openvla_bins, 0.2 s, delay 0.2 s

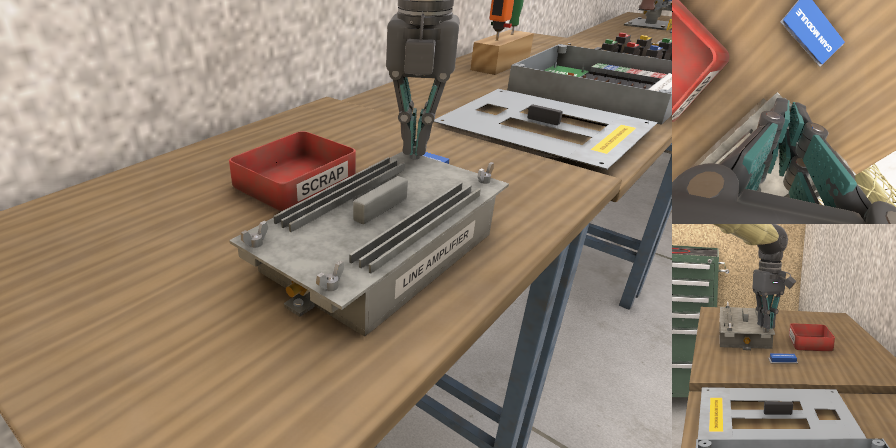R 105 -115 685, 1 85 52, 98 10 -19, 3. Camera 352, -1 -85 -52

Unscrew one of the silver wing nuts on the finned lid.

128 128 128 127 61 86 0
